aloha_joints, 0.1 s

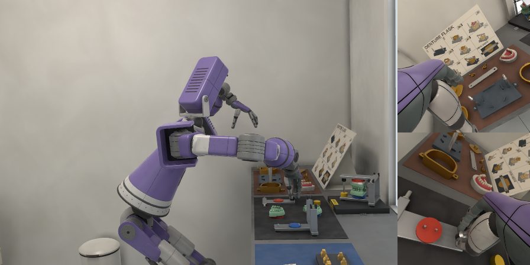R joints 125 37 -107 101 96 -38 -13, 512 -18 30, 1 -1 -100, 30 95 -1, 9, tips 15 35 123, 21 60 125, 4 58 125, -12 54 122. L joints -32 73 113 124 99 -98 19, 319 419 292, 0 0 -100, -100 0 0, 96, tips 15 12 123, 21 -106 124, 4 -106 125, -13 -107 122. Torso joints 339. Base. Camera 344 -1876 558, -11 99 -12, 99 11 -6
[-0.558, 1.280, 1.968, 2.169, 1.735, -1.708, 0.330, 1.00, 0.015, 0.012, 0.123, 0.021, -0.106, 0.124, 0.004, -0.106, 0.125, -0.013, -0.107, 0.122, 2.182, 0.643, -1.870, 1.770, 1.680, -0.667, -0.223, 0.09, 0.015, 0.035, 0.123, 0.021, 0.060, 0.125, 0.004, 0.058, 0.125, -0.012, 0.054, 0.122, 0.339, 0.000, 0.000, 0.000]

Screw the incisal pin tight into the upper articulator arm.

[-0.557, 1.281, 1.970, 2.170, 1.736, -1.709, 0.331, 1.00, 0.015, 0.012, 0.123, 0.021, -0.106, 0.124, 0.004, -0.106, 0.125, -0.013, -0.107, 0.122, 2.213, 0.660, -1.911, 1.899, 1.271, -0.665, 0.428, 0.00, 0.017, 0.049, 0.119, 0.021, 0.051, 0.122, 0.005, 0.053, 0.123, -0.012, 0.054, 0.122, 0.339, 0.000, 0.000, 0.000]
